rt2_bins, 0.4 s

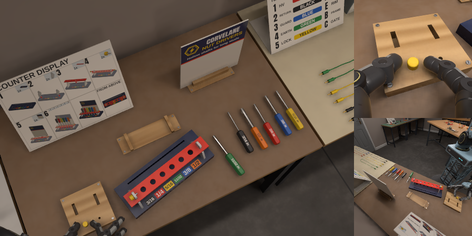R 317 455 845, 80 37 -47, 42 -91 0, 30, tips 0 -28 176, 30 125 157, 0 26 178, -30 125 157. Base. Camera 207 113 2275, 38 11 -92, 30 -95 1

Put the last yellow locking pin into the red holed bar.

0 128 128 127 128 128 128 213 128 131 128 128 128 128 128 125 128 128 128 128 128 128 128
